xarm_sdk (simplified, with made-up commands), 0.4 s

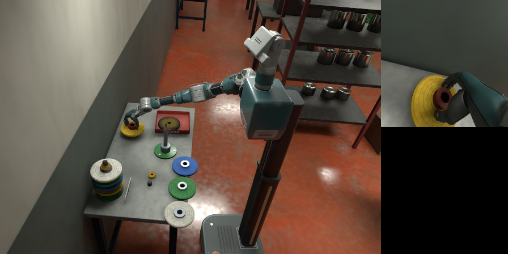R 665 -431 62, 0 -1 -100, 83 -55 1, 57, tips 15 11 125, 24 82 125, 6 83 126, -10 42 58, -22 40 53. Base. Camera 462 1032 1246, -9 -77 -63, -100 6 6
arm.set_servo_cartesian([665.1, -430.7, 61.8, 179.6, 0.3, 56.4])
arm.set_gripper_position(504)
arm.move_thumb(14.7, 10.7, 124.6)
arm.move_index(24.3, 82.3, 125.3)
arm.move_middle(5.7, 82.9, 125.9)
arm.move_ring(-10.3, 42.1, 58.2)
arm.move_little(-21.6, 39.8, 52.7)
base.move(0.0, 0.0, 0.0)

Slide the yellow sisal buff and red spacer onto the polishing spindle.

arm.set_servo_cartesian([665.3, -430.0, 73.9, 179.6, 0.2, 56.4])
arm.set_gripper_position(526)
arm.move_thumb(14.8, 9.6, 124.6)
arm.move_index(24.2, 83.9, 125.3)
arm.move_middle(6.7, 83.9, 124.8)
arm.move_ring(-10.4, 40.5, 63.3)
arm.move_little(-21.0, 39.5, 57.0)
base.move(-0.1, 0.1, 0.0)
